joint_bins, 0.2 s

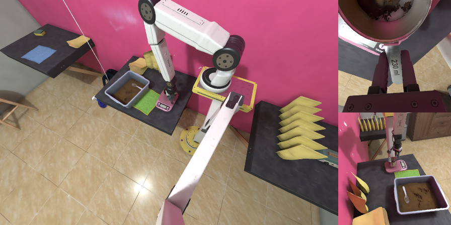R joints 3 71 127 0 -19 47, 336 -10 711, 0 0 -100, -76 -65 0, 17. Camera 138 424 1426, 20 -40 -89, -90 -44 0

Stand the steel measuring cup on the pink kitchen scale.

128 128 128 128 128 128 0
